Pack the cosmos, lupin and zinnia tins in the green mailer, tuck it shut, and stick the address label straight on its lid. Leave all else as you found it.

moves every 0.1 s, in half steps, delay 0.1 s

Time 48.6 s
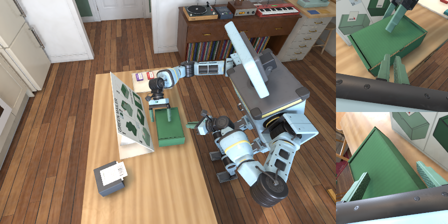C552 R493715406511568427411539523102e538698501 L531708391427558536558523578015e593667298

R501438520497490514465 L511494448468512508500
R502466534495484520500 L505496450468512508500
R504482540493480528466 L497496450467512510505
R504492544492480530500 L485498449470510508500e529488487
R504490544492478530467 L471498448474508509500e525488489
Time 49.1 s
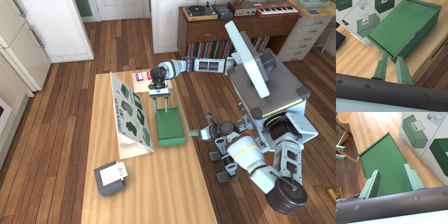C552 R494703413507567426403522510045e539692506 L532706377425561527562550560020e603663292

R504490544492478530500 L456500452476508509500
R504494540493480528500 L444502451478506509504
R503496526495488518500 L430504452482504507500
L418506452486502507500e484498509
L408508453488502507500e475494515
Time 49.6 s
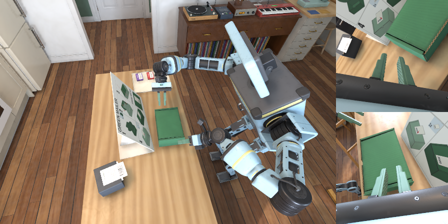C552 R495701423504564424400500494020e542695517 L518707364422560519561565544024e605662291

L400508455488502507504
L396510455488500507500
L396510455488500507503e457502528
L398510455488500507500e454502532
L398508455490500507500e454504534
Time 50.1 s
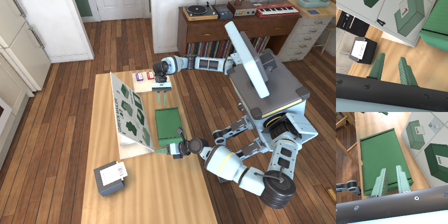C552 R495701423504564424400500494020e542695517 L490710351419557513558574535031e596662297

L396508457490502507500e448506541
L396508457488500507504e448506547
L396510457488500507500e441514555
L404510459490500507500e445516557
L439504473494500506500
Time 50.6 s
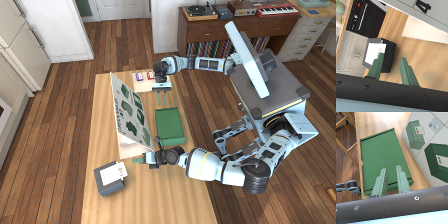C552 R495701423504564424400500495020e542695517 L463712339416553508553581526035e582664309

L478500491
hold
hold
hold
hold
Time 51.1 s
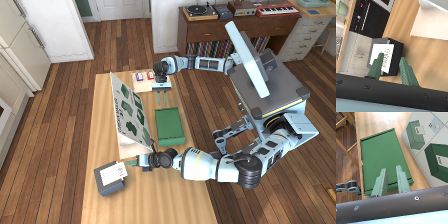C552 R495701423504564424400500494020e542695517 L458712337415552507552582524035e577665314

hold
L500502502
hold
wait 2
L483506489500500500495
L463512480500500500491
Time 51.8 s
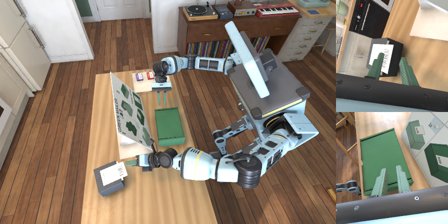C552 R495701423504564424400500494020e542695517 L458713337415552507552582524035e577665314

L455516476
L459512478500500500487
L475500485
L490488494
L496488496498498502487
